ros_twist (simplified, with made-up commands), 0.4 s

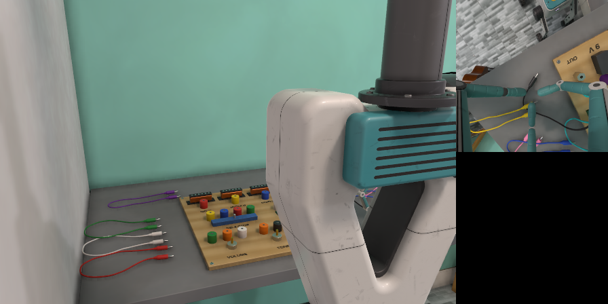R 429 -396 34, 0 -1 -100, 85 52 -1, 25, tips 0 -19 168, 16 10 168, -16 9 168. Base. Camera -292 259 516, 91 -28 -31, -29 -96 -1

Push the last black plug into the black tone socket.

twist: {linear: {x: -0.009, y: 0.012, z: -0.046}, angular: {x: 0.00, y: 0.00, z: -0.01}}
gripper: {position: 0.025}
thumb: {thumb_x: 0.000, thumb_y: 0.000, thumb_z: 0.000}
index: {index_x: 0.000, index_y: 0.000, index_z: 0.000}
middle: {middle_x: 0.000, middle_y: 0.000, middle_z: 0.000}
cmd_vel: {linear: {x: 0.000, y: 0.000}, angular: {z: 0.000}}
